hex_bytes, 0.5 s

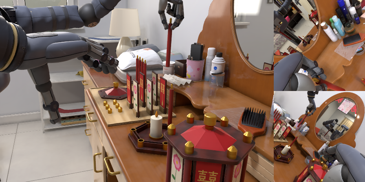R -94 140 413, 31 86 40, 53 -50 68, 96, tips 15 -12 123, 21 106 124, 4 106 125, -13 107 122, -28 104 102. L 117 84 952, 1 100 1, -100 1 6, 7, tips 15 -35 124, 24 -56 125, 6 -58 125, -10 -43 56, -22 -42 51. Base. Camera 462, 0 32 95, 100 -1 0

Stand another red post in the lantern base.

800800800800800800000800800800800800800800800800800800800800800800CFA6ADA498147F17FFFFF800800800800800800800800800800800800800800800800800800
